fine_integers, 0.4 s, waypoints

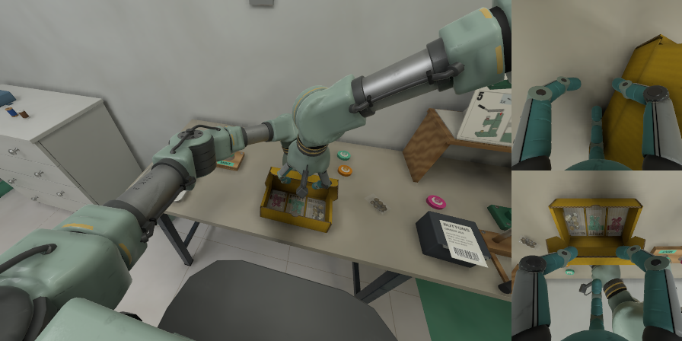R 495 5 204, 34 0 -94, 47 87 17, 66, tips 0 -41 146, 35 20 147, -36 21 147. L 635 -4 40, 8 -35 -93, -59 -77 24, 54, tips 0 35 146, 30 -18 146, -30 -17 146. Base. Head 16 45. Camera 105 23 595, 68 19 -71, 28 -96 0
49465,476,20403,7238,27095,1261,6571,0,-4063,14642,3541,2024,14681,-3560,2063,14670,63498,-365,4041,26808,-8527,2633,5396,0,3473,14640,3045,-1771,14639,-3034,-1743,14643,0,0,0,2797,7853

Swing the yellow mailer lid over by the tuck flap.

50797,377,21008,7307,27381,1161,6607,0,-4077,14643,3593,2012,14670,-3565,2074,14664,63505,-364,4025,26814,-8526,2635,5430,0,3500,14646,3050,-1781,14633,-3055,-1685,14639,14,16,2,2819,7855
